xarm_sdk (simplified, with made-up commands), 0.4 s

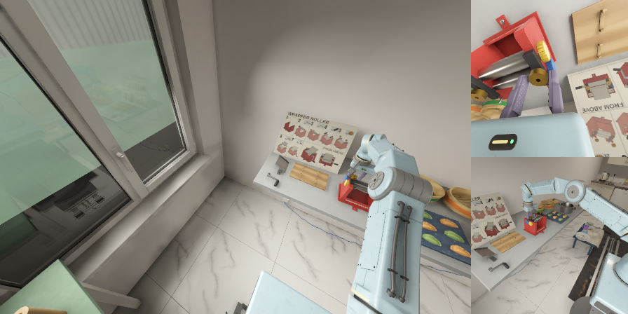R 764 -21 147, 0 1 -100, 17 99 1, 35. Base. Camera 13 226 749, 64 37 -67, 50 -87 0
arm.set_servo_cartesian([763.7, -21.4, 146.6, 179.7, -0.1, 170.4])
arm.set_gripper_position(414)
base.move(0.0, 0.0, 0.0)

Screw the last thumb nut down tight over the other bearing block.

arm.set_servo_cartesian([749.6, -24.9, 146.3, 180.0, 0.0, 221.2])
base.move(0.0, -0.1, 0.0)
